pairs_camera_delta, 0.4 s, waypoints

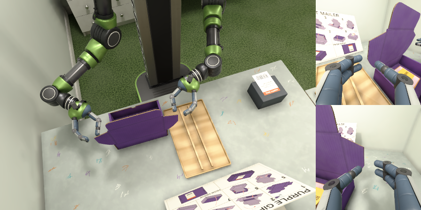R -263 120 894, 49 83 -26, -86 42 -28, 28, tips 0 -24 145, 12 21 146, -12 22 147. L 92 20 918, -33 92 -23, -93 -27 23, 28, tips 0 23 145, 12 -22 147, -12 -22 147. Base. Camera 974, -8 -47 -88

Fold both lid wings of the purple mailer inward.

R: position x=+13 y=+4 z=-3 grip=+1 thumb thumb_x=+0 thumb_y=+0 thumb_z=+0 index index_x=+0 index_y=+0 index_z=+0 middle middle_x=+0 middle_y=+0 middle_z=+0 | L: position x=+13 y=+4 z=-4 rotation rx=+0.0 ry=+0.0 rz=-0.1 grip=+1 thumb thumb_x=+0 thumb_y=+0 thumb_z=+0 index index_x=+0 index_y=+0 index_z=+0 middle middle_x=+0 middle_y=+0 middle_z=+0 | base forward=-8 left=-9 turn_left=+0.0
